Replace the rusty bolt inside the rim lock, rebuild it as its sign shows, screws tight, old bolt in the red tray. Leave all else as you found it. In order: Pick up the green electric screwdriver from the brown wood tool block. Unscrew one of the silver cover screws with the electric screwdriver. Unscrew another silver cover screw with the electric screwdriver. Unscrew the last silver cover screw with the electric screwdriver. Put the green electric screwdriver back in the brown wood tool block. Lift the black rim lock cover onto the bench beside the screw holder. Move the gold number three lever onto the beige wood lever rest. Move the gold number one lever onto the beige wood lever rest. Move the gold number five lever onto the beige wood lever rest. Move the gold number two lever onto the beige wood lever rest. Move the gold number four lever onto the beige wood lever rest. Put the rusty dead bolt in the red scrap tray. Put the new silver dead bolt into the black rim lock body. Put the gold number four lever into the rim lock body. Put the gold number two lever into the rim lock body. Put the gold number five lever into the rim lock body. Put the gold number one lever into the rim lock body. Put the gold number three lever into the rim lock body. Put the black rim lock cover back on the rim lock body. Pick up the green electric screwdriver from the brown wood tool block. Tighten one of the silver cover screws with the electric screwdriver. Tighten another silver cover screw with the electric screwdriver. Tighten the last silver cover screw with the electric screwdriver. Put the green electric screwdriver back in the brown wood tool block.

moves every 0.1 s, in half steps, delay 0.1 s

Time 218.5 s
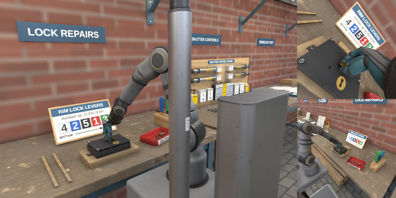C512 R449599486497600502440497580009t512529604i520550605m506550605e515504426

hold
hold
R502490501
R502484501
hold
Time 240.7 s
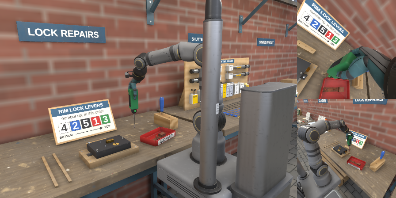C512 R478552513498600499460500592037t514513605i521562605m506563605e557501447

R428508414499492502500
R445514434
R470514463
R486506483
R497500496
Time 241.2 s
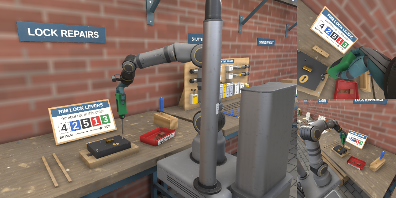C512 R465555498497600499456499590037t514513605i521562605m506563605e554501448

hold
hold
hold
hold
R503498504
hold
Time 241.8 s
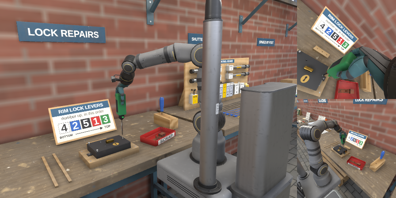C512 R465555498497600499456500590037t514513605i521562605m506563605e553501448

R503498504
hold
hold
R502506505
R502516505
R502520505
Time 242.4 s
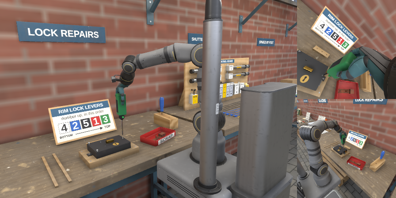C512 R465556498497600499456500590037t514513605i521562605m506563605e554501448

R501518503
hold
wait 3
R501502503t501524494i498488497m499489497
R499506502t502532490i498484495m499485495
R499508502t502533490i498483496
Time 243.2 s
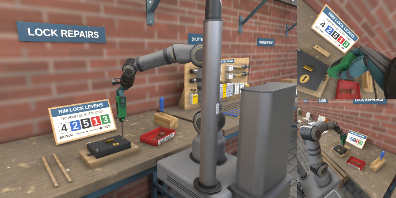C512 R465559499497600499456500590037t514513605i520562605m505562605e553501448

Rt502533489i498482495m500484495
R501508503t502533489
R501510503
hold
hold
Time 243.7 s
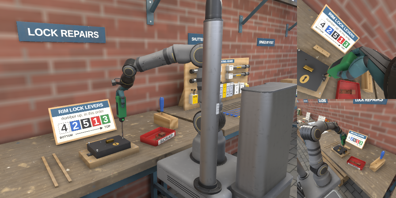C512 R465559499497600499456499590036t513514604i520562605m506562605e553501448

R501510503498502499500
hold
hold
hold
hold
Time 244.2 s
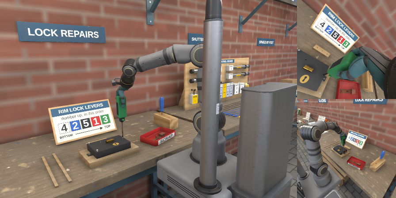C512 R465559499497600499457500590036t512514604i520562605m506562605e553501449

hold
R500510500
hold
hold
R501510503499502497500
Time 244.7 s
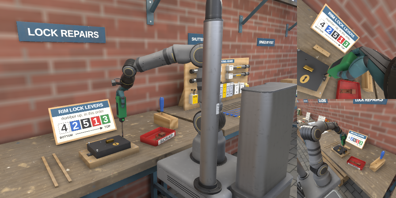C512 R465559498497600499457500590036t512514604i520562605m506562605e553501449

Rt504533489
hold
R501510503
R501510503500502500500
hold
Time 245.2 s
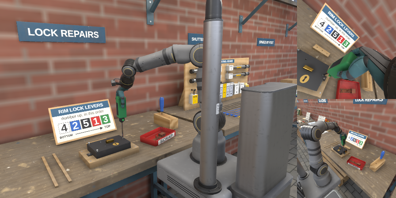C512 R465559498497600499458500591036t513514604i520562605m506562605e552501449

hold
hold
R501510503
hold
hold
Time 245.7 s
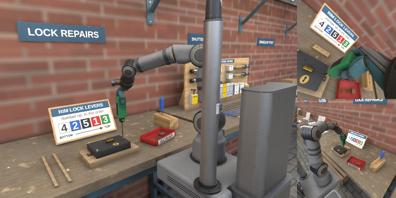C512 R465560499497600499458499591036t513514604i520562605m506562605e552501449

R501510503
R501510503498502499500
hold
R502510501
hold
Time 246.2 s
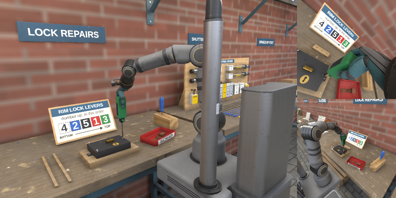C512 R465560499497600499459499591036t513514604i520562605m506562605e552501449

hold
R501510503t505533489m498483494
R501510503
hold
hold
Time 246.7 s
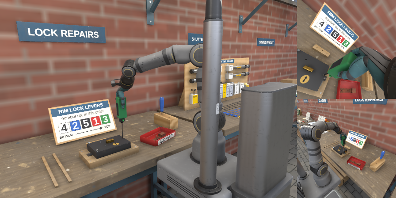C512 R465560498497600499458499591036t511514604i520561605m505563605e552501449

R501510503498504499500
R503510504t511534489i498484496
hold
Rt517535489i498486496m499482494
R501498503500500500500
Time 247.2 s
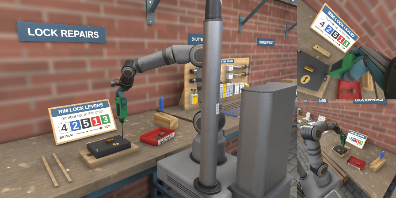C512 R464560498496600499458499591035t503514603i521558605m506563605e552501449

Rt521535489m498481494
hold
Rt522535488m497480493
hold
Rt523536487
R501496503500492500500
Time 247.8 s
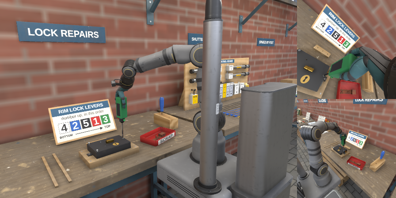C512 R465560498496600499456499590035t504513603i521558605m507563605e553501449

R501494503498478499500
R501494503498466499500
R499494502498460499500t521536487i496485495
R499494502500458500500
R499494502500456500500t517536487m498482494
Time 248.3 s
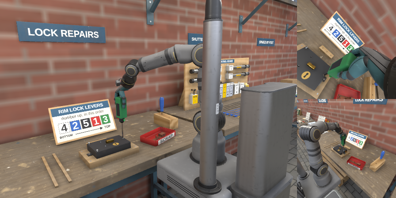C512 R465560498497600498438500579036t512512604i520560605m506562605e554501448

R501490503499456502500
R502484501499458502500m499485495
R502482501499468502500t508536487m500486495
hold
Rt502535488i499482495m500487495
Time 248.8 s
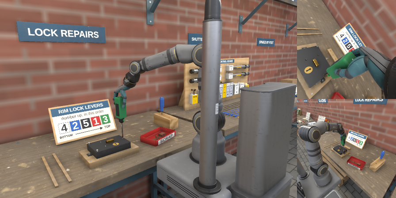C512 R464559498498600497418500557035t523513604i518562605m504559605e556501448

Rt494534489m501486494
hold
hold
hold
hold
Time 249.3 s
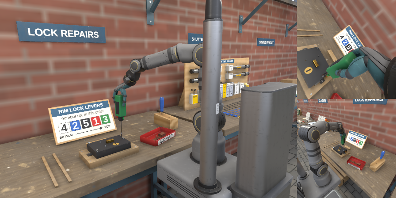C512 R464557498497600497417499556035t519513605i519562605m505561605e556501447

R502502501t500534489i500482496m499484494
R502504501
hold
Rt502534489i498482495
hold
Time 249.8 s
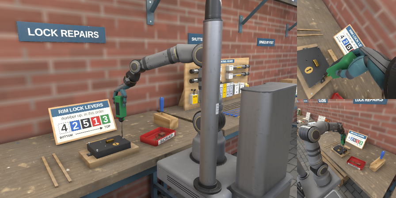C512 R464558498498600497417500556036t518513605i520562606m505561605e556501448

hold
R476494494500510500500t501531490i498483495m500486494
R448490483500520500500t501528492i499485496m500488495
R415486472500532500500t500525494i499487497m500490496
R396484465500540500500t500522495i500488497m500491497
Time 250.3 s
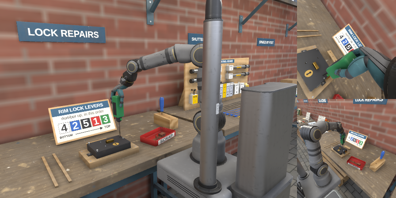C512 R460558497498600497421500561035t521513605i519562605m504560605e554501449

R387482462500544500500t499521495m500492497
R383482460498546499500t499520496i500489498m500492498
R384484463498546499500t499519496m500493498
R389486465499544502500i499490498
R407496470499538502500t500518497
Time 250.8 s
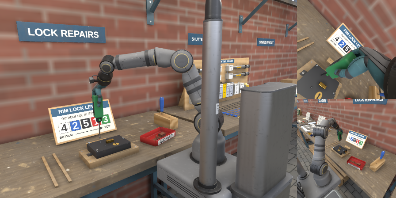C512 R436555489499600497444502583036t522513604i520562605m504560605e535507457

R431502476501528503500
R462504486
R484500496501508503500
R497498501t500517497
Rm500493498
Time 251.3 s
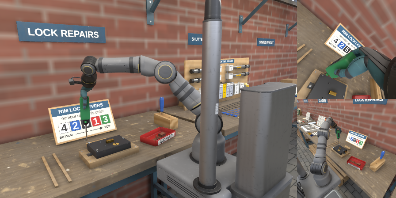C512 R425556485497600497458501591036t522513605i519562605m504560605e518517457

R502498501
hold
R504500505
R510508510
R513514514
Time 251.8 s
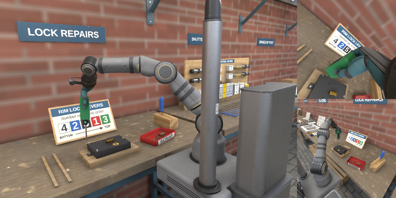C512 R425556485497600497458501591036t523513605i519562605m504560605e518517457

R510516510
R506510506
hold
R502504501
R501504503498502499500
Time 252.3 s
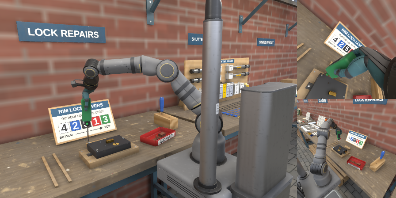C512 R426558486497600498458501591036t523513605i519562605m504560605e519516457

hold
hold
hold
hold
hold
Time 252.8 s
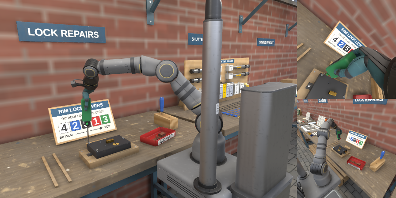C512 R426558486497600497458501591036t523513605i519562605m504560605e519517457

hold
hold
hold
hold
hold
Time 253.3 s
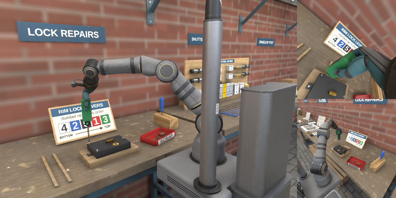C512 R426558486497600497458501591036t523513605i519562605m504560605e519517457

hold
R502492501
R502484501
R502482501
hold
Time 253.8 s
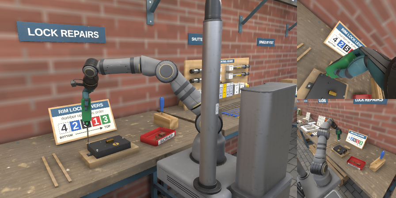C512 R426558486497600497459502591036t523513605i519562605m504560605e519517457

hold
hold
hold
hold
hold
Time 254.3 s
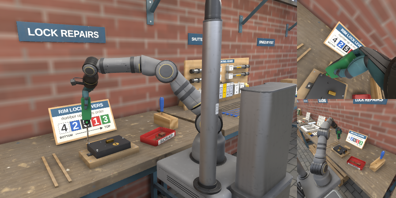C512 R426557486497600497458502591036t523513605i519562605m504560605e519517457

R502492501
hold
R502492501
hold
hold
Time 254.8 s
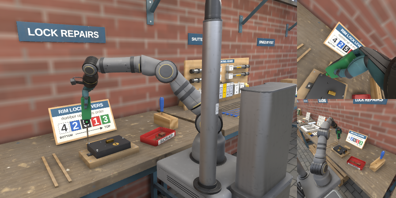C512 R426556486497600497458502591036t523513605i519562605m504560605e519517457

R505502503
R507510504
R507514504
R505514503
R504508502
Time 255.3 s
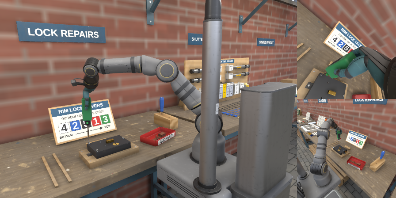C512 R427558486497600497458502591036t523513605i519562605m504560605e519516457

hold
hold
hold
R502500501t499526494i499486497m500490496
R502506501t500533489i499482495m500486494
R502512501t500534489
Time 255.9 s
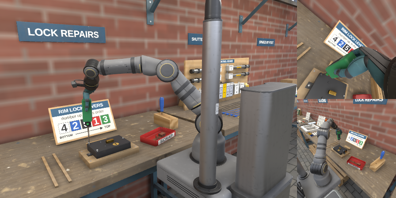C512 R427559486497600497459502591035t523513605i519562605m504559605e520516457

R502516501t499534489i499481495m500486495
Rm500486495
hold
R501512503
R501512503499502497500
